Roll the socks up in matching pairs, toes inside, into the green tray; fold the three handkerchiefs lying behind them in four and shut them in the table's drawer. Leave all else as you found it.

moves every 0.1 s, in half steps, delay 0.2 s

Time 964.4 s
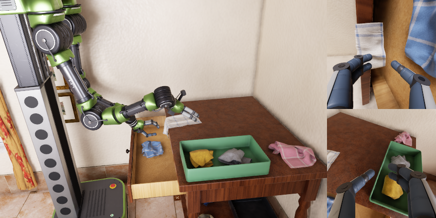C526 R527642516574564521543479412030t500476646i512523647m488523647e412628503 L476707598592538511462592496042t500530645i512471647m488471647e358631620

hold
Lt500503500i500497500m500497500
L502498498
L507496497500502498500t500504500i500496500m500496500
L510496498501502496500t500504500i500496500m500496500
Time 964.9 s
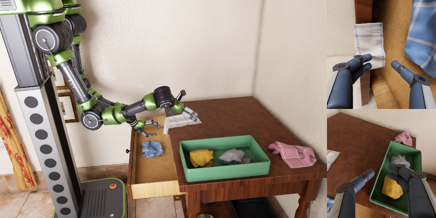C526 R527642516574564521543479412030t500476646i512523647m488523647e412628503 L476707598591539511461592495044t500531645i512470647m488470647e359631620

L512496498t500504500i500496500m500496500
L512498498501500496500t500505500i500495500m500495500
L513496496501500496500
L513496496501500496500t500505500i500495500m500495500
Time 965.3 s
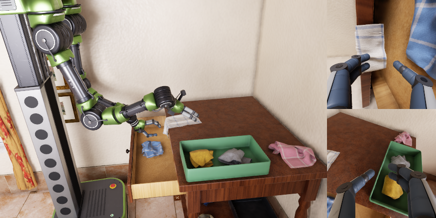C526 R527642516574564521543479412030t500476646i512523647m488523647e412628503 L478707598592538511462592496053t500536645i512466647m488466647e360632619

L513496496501500496500i500496500m500496500
L513498496501500496500t500505500i500494500m500494500
L513498496501500496500i500496500m500496500
L513496496499502496500t500506500i500494500m500494500
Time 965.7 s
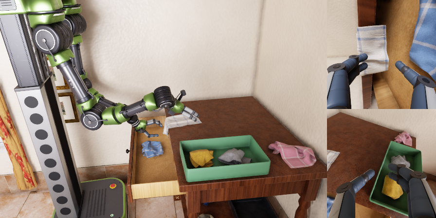C526 R527642516574564521543479412030t500476646i512523647m488523647e412628503 L480706597593536511464593496063t500541645i512461647m488461647e361632619

L513496496499502496500t500504500i500496500m500496500
L512496498501502496500t500506500i500494500m500494500
L513498496501500496500t500504500i500496500m500496500
L513496496501500494500t500506500i500494500m500494500
